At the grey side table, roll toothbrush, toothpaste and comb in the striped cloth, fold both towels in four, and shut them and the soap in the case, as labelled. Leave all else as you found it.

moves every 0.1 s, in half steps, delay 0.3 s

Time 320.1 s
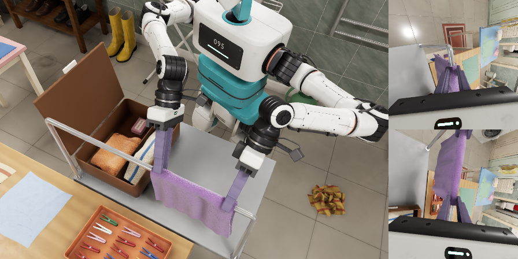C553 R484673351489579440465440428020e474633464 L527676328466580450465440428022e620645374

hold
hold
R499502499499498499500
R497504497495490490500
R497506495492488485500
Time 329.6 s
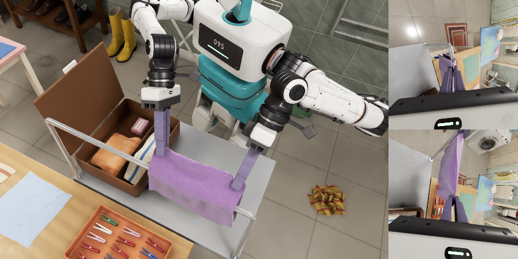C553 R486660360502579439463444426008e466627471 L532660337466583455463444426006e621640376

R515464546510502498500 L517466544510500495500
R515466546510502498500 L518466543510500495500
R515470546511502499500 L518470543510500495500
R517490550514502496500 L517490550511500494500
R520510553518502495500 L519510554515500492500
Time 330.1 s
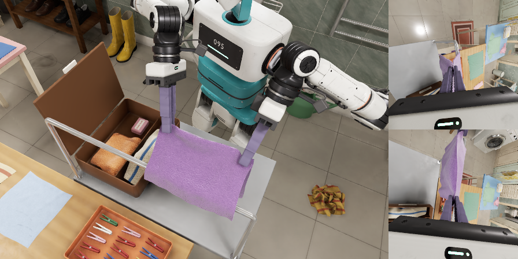C553 R490650371502584446461451422008e467620475 L537651348469587462461452421006e619635377

R520522556519500493500 L520520556518500492500
R520522556518500495500 L521522554518500492500
R522522557518500495500 L522522557518500492500e507498504
R520524556518502495500 L520524556518500492500e509498505
R517540544517502493500 L517540544516500491500
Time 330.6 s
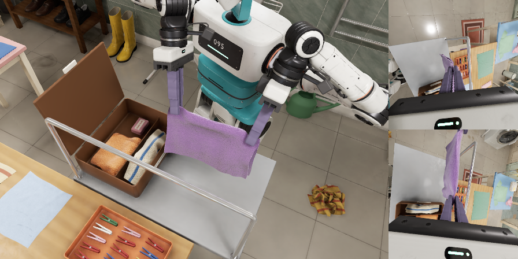C553 R495651385505591459459464416009e465618478 L542651362475593473459464416006e619634378

R513556530517500493500 L513556530515500492500
R510564525515500495500 L510564525514500494500
R513564525512500495500 L513564525514500494500
R513562528512500495500 L513562528514500494500
R511562526514500494500 L511562526514500494500
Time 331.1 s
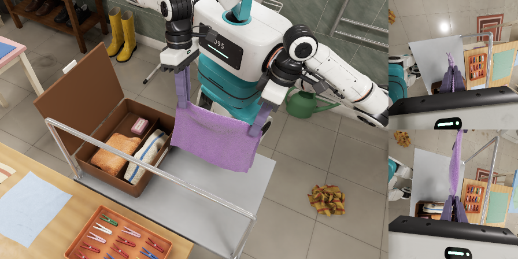C553 R500661397509596473456479412009e460621479 L547661374482597486457480412006e622638378

R511562526514500494500 L511562526514500494500
R511558523512500495500 L510558525512500495500
R505536515 L508534515
R500512506503500500500 L502510504
L500500500501500499500
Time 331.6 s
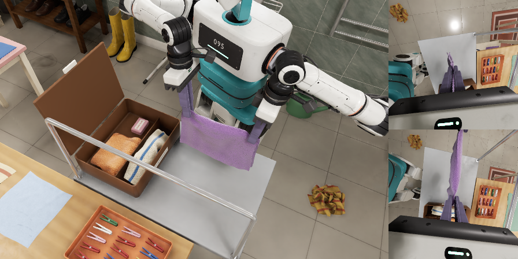C553 R503678404514598484455492411009e456628478 L550679381488599498456493410006e626645378

hold
hold
hold
hold
hold
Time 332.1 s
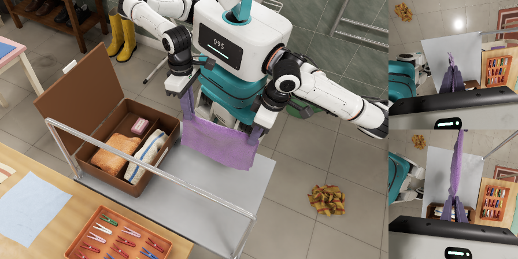C553 R503682405515598486455494411009e455629478 L550682382489599500456495410006e626646378

hold
hold
hold
hold
hold
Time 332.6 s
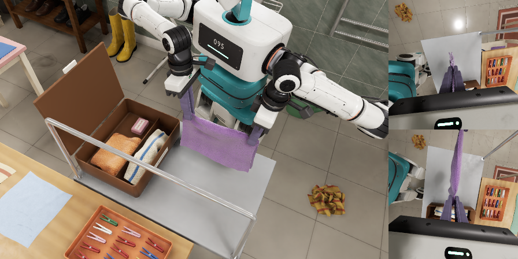C553 R503681405515598486455494411009e455629478 L550682382489599500456495410006e626646378

hold
hold
hold
hold
hold
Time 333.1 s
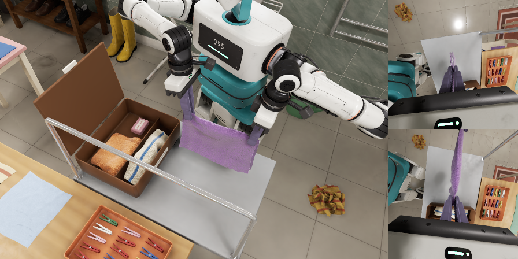C553 R503681405515598486456494411009e455629478 L550682382489599500456495410006e626646378

hold
hold
hold
hold
hold
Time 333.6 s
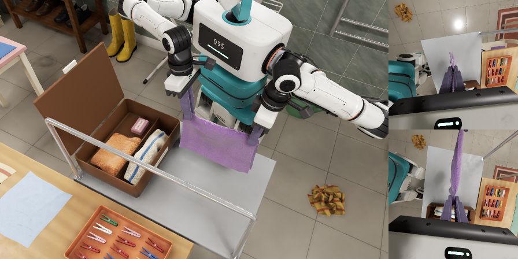C553 R503681405515598486456494411009e455629478 L550682382489599500456495410006e626646378

hold
hold
hold
R515526513506500500500 L512526513508500497500
R527552527511500499500e501510493 L526552528517500493500
R533562532513500501500 L533562532519500490500
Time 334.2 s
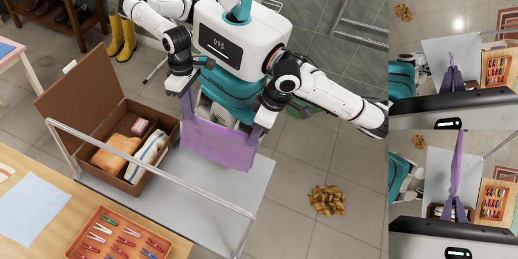C553 R503681405515598486455494411009e455629478 L550682382489599500456495410006e626646378

R530560532513500501500 L533560532519500490500
R530562532513500501500 L530560532518500492500
R530560532513500501500 L529560531518500492500
R524558530511500499500 L524558530515500492500
R517554529508498500500 L517556529514500494500
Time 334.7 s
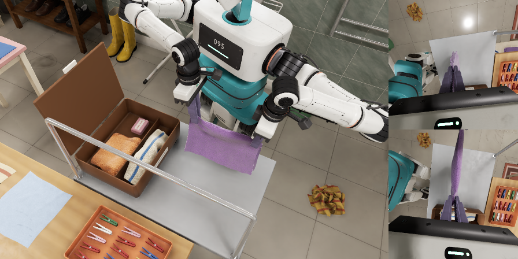C553 R510695413514599496455503411009e456633475 L558696390495599514456511411006e632654380

R513554528507498498500 L513554528514500494500
R513554525507500498500 L511554526512500492500
R506554514 L506554514507500495500
R499556499 L500554497
R489558479 L490556478497500503500
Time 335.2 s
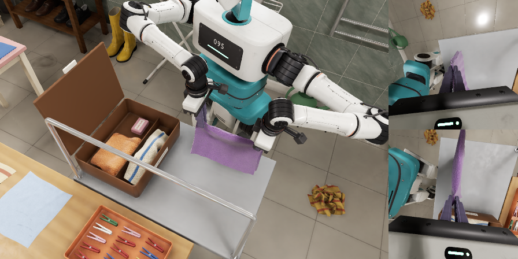C553 R516711420515599505456511411009e455640472 L563711398502596528457526413006e636659382

R483560466 L484560464493500505500
R482552463499500501500 L482552463492500503500
R484544467496500502500 L484542467492500503500
R484538470495500503500 L484538470493500505500
R486534471495500503500 L486536471493500505500
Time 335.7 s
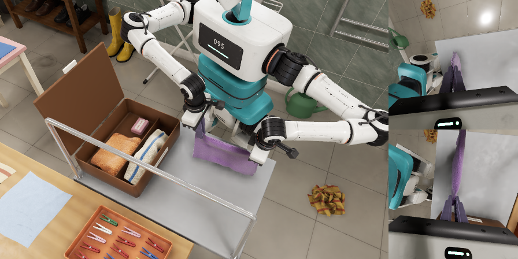C553 R514727417515599506456512411009e456649469 L561727394502596527457525413006e634660381

R492522482 L492522482
L498506493
R499500499
hold
hold
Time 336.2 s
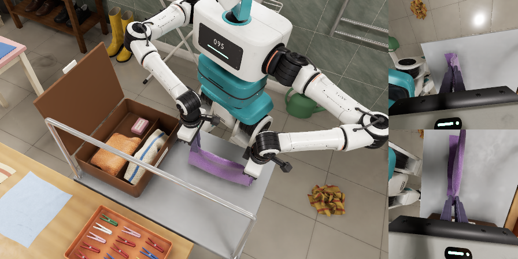C553 R511735410513599503456509411009e458653467 L558735387499598522456520412006e633660380

R494516486497500500500 L492516485497500500500
R486532471494500500500 L486532471495500503500
R483540466492500500500 L483540466495500503500
R484538464492500500500 L483538466493500505500
R484536467492500500500 L483536466492500503500
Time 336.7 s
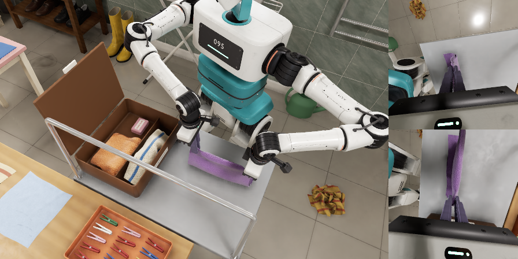C553 R510737408513599502456507411009e458655466 L557737385499598521456518412006e631660379

R484534467489500501500 L484536467492500503500
R483534466489500501500 L484534467492500503500
R483536466489500501500 L484534464493500505500
R479542457487500499500 L479540457493500505500
R476546452486500498500 L475546450492500503500
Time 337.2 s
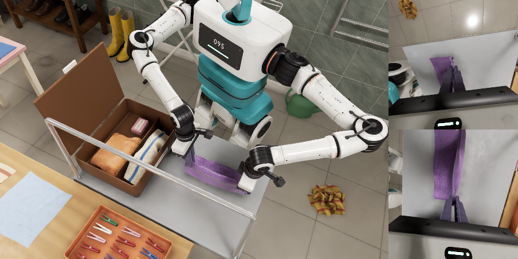C553 R505747398513599493456500410009e459662465 L552748376496599515456512411006e626661375

R476540452484500499500 L476540452492500503500
R481528461487500499500 L481528461495500503500
R490514478 L490514478
R497504495497500500500
hold
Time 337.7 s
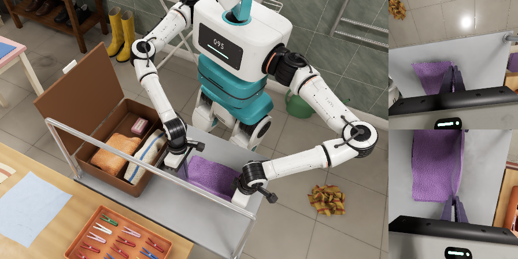C553 R499758387514597482456489411009e461670465 L546758364493599509456505411006e618662372

L500500500497500500500
L500500500
L500500500
R500500500500500500503 L500500500500500500510
L500500500500500500506
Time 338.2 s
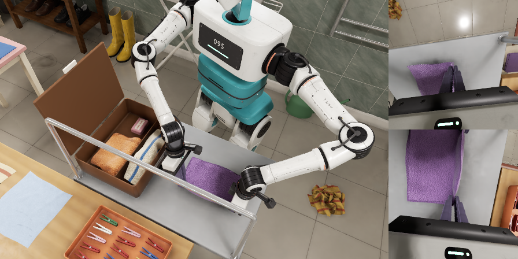C553 R499759385514597480456488411009e461671465 L545760362493599508456504410006e618662371

R500500497499500501514 L499500499500500500517
hold
R500500497499500501525 L499500499500500500518
hold
R499500499 L500500497
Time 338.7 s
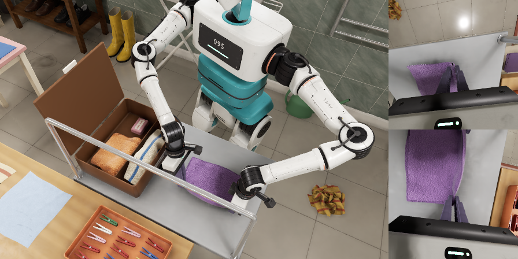C553 R498759385513597479456487411023e461671465 L545760362493599508456504410022e617662371

R497498495496500502500 L498498493497500503500
R495496488493500502504 L494496489495500503504
R494494486493500502500 L494496486495500503500e500494497
R494492486495500503500 L494492486495500503503e501494501
R496476496499500504500 L498476493495500503500e513494506
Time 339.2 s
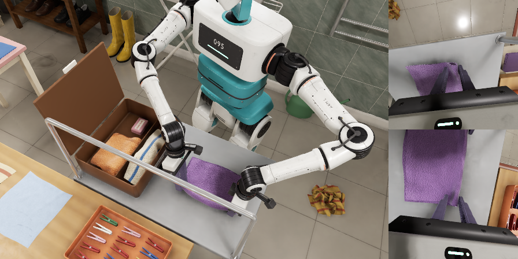C553 R498759383512596476456484412038e461670465 L545759360491599506456502410038e618662371

R502458504503502503500 L503458503495500503503e522492512
R502446510503502503500 L506450508496498502500
R502452510503500503503 L506454508496500502500
R500470506 L503472503
hold
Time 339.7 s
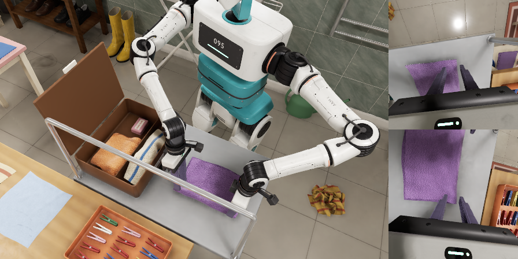C553 R497751383509596475456482412038e460664465 L545751360489599501456496410044e622660373

hold
hold
hold
hold
R503464511504500501500 L503496508500512500500
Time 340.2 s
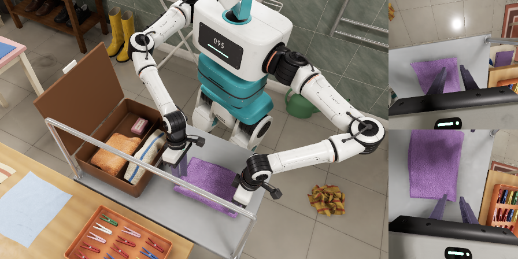C553 R497747384508597476456482412041e460662465 L545748360488599500456495411044e624660374

R507426522509500502500 L508492515500526500500
R509410526510502504500 L511490518500532500500
R510414528511502502500 L511492518500532500500
R509414526511500502500 L511492518500532500500
R507414528511500502500 L511492518500532500503
R509414529511500502500 L511492518500532500500
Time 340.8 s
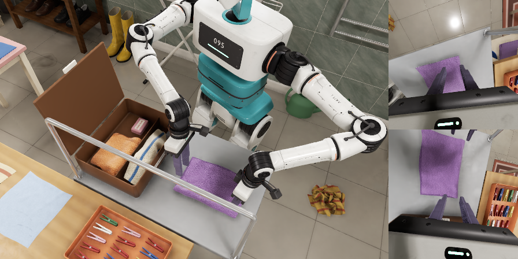C553 R499730389506598483456487411041e460651466 L547746364489599502437495422044e626660376

R510416531511502502500 L509494516500532500500
R504430541510504504500 L509498514499534501500
R495446554507508504500 L509504514497536503500
R491452561506510503500 L509506514497536503500
R491452561507510501500 L508508512497536503500
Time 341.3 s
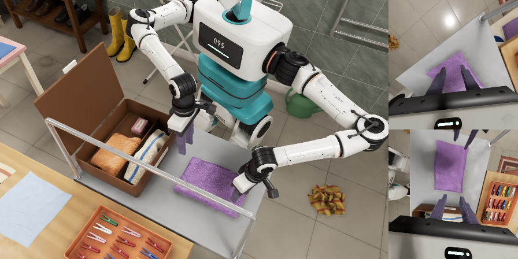C553 R501707398504600492455495411041e461639468 L550744368489599505417494445047e629660378

R491452561507510501500 L508508512497536503500
R492452560506508503500e484462539 L509508514496536502500
R493452561506508503500 L509506514495536503500
R493456558507508501500 L508506512497532503500
R495472536506506500500 L505504507499520501500
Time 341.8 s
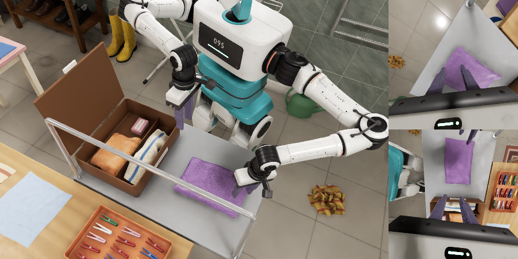C553 R499694414501600496447497415041e455629478 L552746372488599506403490477047e632662380

hold
hold
L500500500
hold
hold
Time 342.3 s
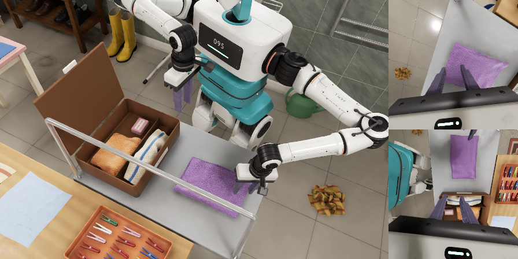C553 R498688422501600500443500418041e453625483 L553747373488599506401488493047e634662381

R485510538500504500500 L501504501499514501500
R469522577500510500500 L503510505497528503500
R463526593500512500500 L503512508495534503500
R464526591500512500500 L503510508495534503500
R465526590500512500500e456506582 L506512505497534503500
R467524591500512500500e461508586 L506512505497534503500
